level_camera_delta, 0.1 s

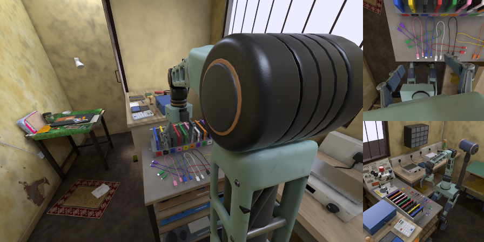R -10 352 441, 0 100 -3, 83 1 55, 120. Base. Camera 1392, 0 48 88, 100 0 0

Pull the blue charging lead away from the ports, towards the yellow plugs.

R504516494495451501460 B500500500
